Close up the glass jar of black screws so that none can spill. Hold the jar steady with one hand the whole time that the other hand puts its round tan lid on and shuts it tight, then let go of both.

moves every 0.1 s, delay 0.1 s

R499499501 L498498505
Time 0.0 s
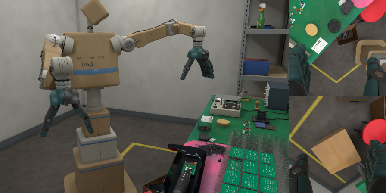C515 R420600497499600500592500538156t500404681i543593684m514593684r486593684l457593684e382562565 L585568640500600500408500461156t500597680i543407683m514407683r486407683l457407683e552496716

R499502501 L498501505e502505500
R500509501e502508499 L498509505e498501498
R500517501e502516498 L497517504e500515498
R500520501e502519498 L497520503e502527499
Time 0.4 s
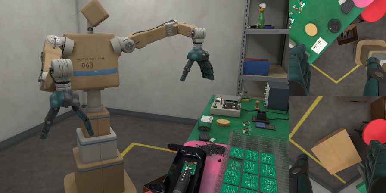C515 R420603497499600500592500538156t500404681i543593684m514593684r486593684l457593684e382564565 L585571640500600500408501461156t500597680i543407683m514407683r486407683l457407683e551496716

R500517500e502517498 L498519504e502525499
R500510501e502511498 L498512505500500500500e501517499
hold
hold
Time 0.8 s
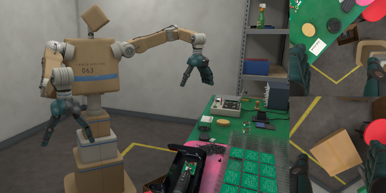C515 R420610497499600500592500539156t500404681i543593684m514593684r486593684l457593684e382572564 L585579639500600501408500461156t500597680i543407683m514407683r486407683l457407683e552505715

R499499501
hold
hold
L501506505500498498500e504513503
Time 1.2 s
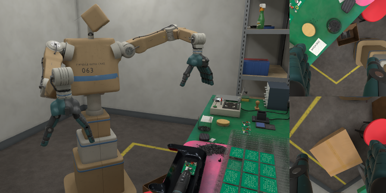C515 R420610497499600500592500538156t500404681i543593684m514593684r486593684l457593684e382572564 L585578639500600501408500461156t500597680i543407683m514407683r486407683l457407683e552504715

L504515505500495495500e506523504
L507525505500492492500
L510532505499489490500
L510535503497488489500
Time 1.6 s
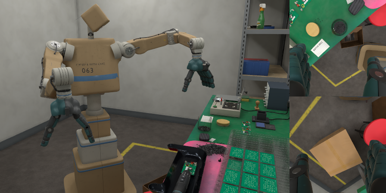C515 R420610497499600500592500539156t500404681i543593684m514593684r486593684l457593684e382572564 L588587640509600501412508453156t500597680i543407683m514407683r486407683l457407683e553511717

L510534500496489488500t500497500i500503500m500503500r500503500l500503500
L508531498495489488500t500491500i500509500m500509500r500509500l500509500
L506529496493489488500t500488500i500512500m500512500r500512500l500512500
L504526495491490489500t500489500i500511500m500511500r500511500l500511500
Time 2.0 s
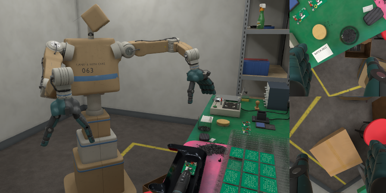C515 R420610497499600500592500539156t500404681i543593684m514593684r486593684l457593684e382572564 L593602638526597498425519437153t500592681i543412684m514412684r486412684l457412684e555526720

L502523493490490489500t500490499i500510500m500510500r500510500l500510500
L500520491489491490500t500497499i500504500m500504500r500504500l500504500
L498517490487492491500t500497500i500504500m500504500r500504500l500504500
L497513490486492492500t500501500i500499500m500499500r500499500l500499500
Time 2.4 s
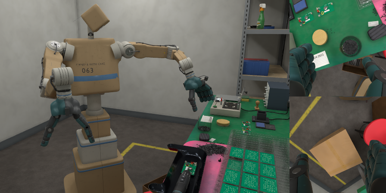C515 R420610497499600500592500538156t500404681i543593684m514593684r486593684l457593684e382572564 L595613634541590488438518424133t500582681i543423684m514423684r486423684l457423684e554540723

L495510489486492492500t500493501i500502500m500502500r500502500l500502500
L493508489486493493500t500499500
L493505489486494494500t500496501i500501500m500501500r500501500l500501500
L494502492489496496500t500487502i500506501m500506501r500506501l500506501
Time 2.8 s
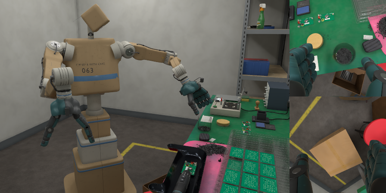C515 R420610497499600500592500538156t500404681i543593684m514593684r486593684l457593684e382572564 L593617629551582477448509415129t500579681i543424684m514424684r486424684l457424684e550551727

L495500495493498498500t500499500i500501500m500501500r500501500l500501500
L497499498496499499500t500492501i500503500m500503500r500503500l500503500
Lt500504498i500498499m500498499r500498499l500498499
hold
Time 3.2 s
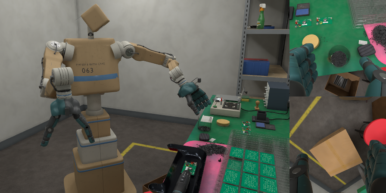C515 R420610497499600500592500538156t500404681i543593684m514593684r486593684l457593684e382572564 L591618625556577469452500412121t500574682i543427684m514427684r486427684l457427684e548557728

hold
hold
Li500499500m500499500r500499500l500499500
L500498503t500501500
hold
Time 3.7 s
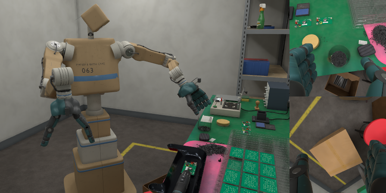C515 R420610497499600500592500539156t500404681i543593684m514593684r486593684l457593684e382572564 L591618625556577469452500412126t500578680i543425683m514425683r486425683l457425683e548556729

hold
L500498502
hold
hold
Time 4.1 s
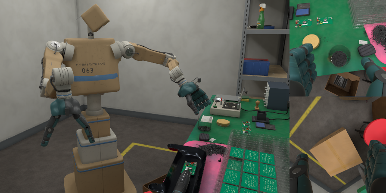C515 R420610497499600500592500539156t500404681i543593684m514593684r486593684l457593684e382572564 L591618626556577469452500412128t500578680i543425683m514425683r486425683l457425683e548555729

L502506499t500494500i500506500m500506500r500506500l500506500
L505514497t500489500i500511500m500511500r500511500l500511500
L508523495t500488500i500512500m500512500r500512500l500512500
L509527493t500496500i500501500m500501500r500501500l500501500
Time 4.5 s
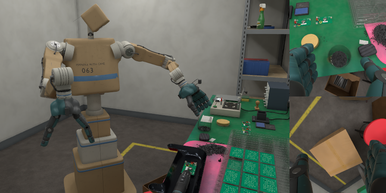C515 R420610497500600500592500539156t500404681i543593684m514593684r486593684l457593684e382572564 L592621625556577469452500412120t500575680i543429683m514429683r486429683l457429683e546562728

L507526494t500485501i500505501m500505501r500505501l500505501
L505521496t500496500i500503500m500503500r500503500l500503500
L504516498t500490500i500505500m500505500r500505500l500505500
L503512499t500501500i500500499m500500499r500500499l500500499
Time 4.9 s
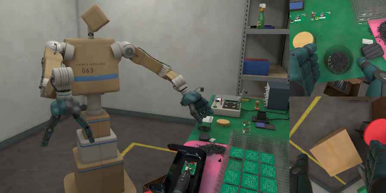C515 R420610497500600500592500539156t500404681i543593684m514593684r486593684l457593684e382572564 L596632622556577469452500412102t500564681i543436684m514436684r486436684l457436684e540578724

L502506500i500501500m500501500r500501500l500501500
Lt500503500
hold
Lt500498500i500503500m500503500r500503500l500503500
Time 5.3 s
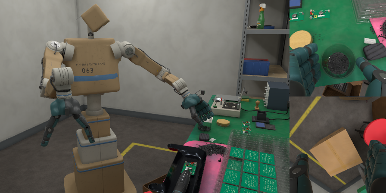C515 R420610497499600500592500538156t500404681i543593684m514593684r486593684l457593684e382572564 L597636621556577469452500412100t500564681i543438684m514438684r486438684l457438684e538582722

Lt500492500i500508500m500508500r500508500l500508500
Lt500489500i500512500m500512500r500512500l500512500
Lt500489500i500512500m500512500r500512500l500512500
Lt500489500i500512500m500512500r500512500l500512500
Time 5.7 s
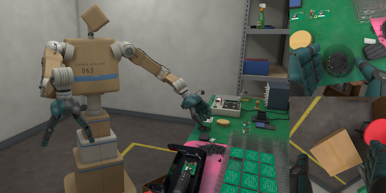C515 R420610497499600500592500538156t500404681i543593684m514593684r486593684l457593684e382572564 L597636621556577469452500412086t500558681i543447684m514447684r486447684l457447684e538582722

Lt500499500i500499500m500499500r500499500l500499500
Lt500488498i500502499m500502499r500502499l500502499
Lt500475496i500507499m500507499r500507499l500507499
Lt500469494i500512499m500512499r500512499l500512499
Lt500472495i500511499m500512499r500512499l500511499
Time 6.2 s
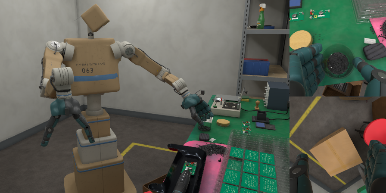C515 R420610497499600500592500538156t500404681i543593684m514593684r486593684l457593684e382572564 L597636621556577469452500412078t500553680i543450683m514450683r486450683l457450683e538582722

Lt500469494i500516498m500517498r500517498l500516498
hold
hold
Lr500516498
hold
L500497501
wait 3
R503499503502503498500 L498487500
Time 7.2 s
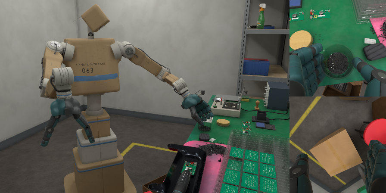C515 R420610497499600500592500539156t500404681i543593684m514593684r486593684l457593684e382572564 L597636621556577469452500412076t500552680i543451683m514450683r486451683l457451683e538582722

R507500505504506496500 L496475498500501500500
R510500507507509494500 L489464491499505500500
R513502509509512492500 L481460484499508500500
R514501509510513491500 L472465477498511501500
